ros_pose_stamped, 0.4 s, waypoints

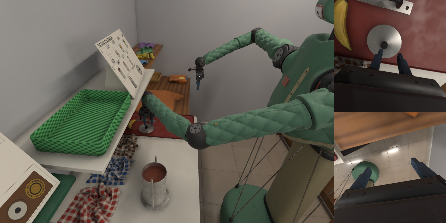R 542 -653 159, 0 0 -100, 0 -100 0, 110. L 886 -154 65, -1 0 -100, -100 0 1, 40. Base. Camera 653 844 827, 9 -84 -54, -99 -12 2
right_pose: {position: {x: 0.5421, y: -0.6533, z: 0.1592}, orientation: {x: -1.000, y: 0.000, z: 0.002, w: 0.001}}
right_gripper: {position: 0.1100}
left_pose: {position: {x: 0.8858, y: -0.1545, z: 0.0652}, orientation: {x: 0.707, y: -0.708, z: -0.003, w: 0.003}}
left_gripper: {position: 0.0396}
base: {forward: 0.0000, left: 0.0000, turn_left: 0.000}

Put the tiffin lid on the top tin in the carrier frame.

right_pose: {position: {x: 0.5418, y: -0.6536, z: 0.1590}, orientation: {x: -1.000, y: 0.000, z: 0.001, w: 0.001}}
left_pose: {position: {x: 0.9073, y: -0.1660, z: 0.0432}, orientation: {x: 0.707, y: -0.707, z: 0.003, w: 0.000}}
base: {forward: 0.0001, left: -0.0001, turn_left: -0.001}
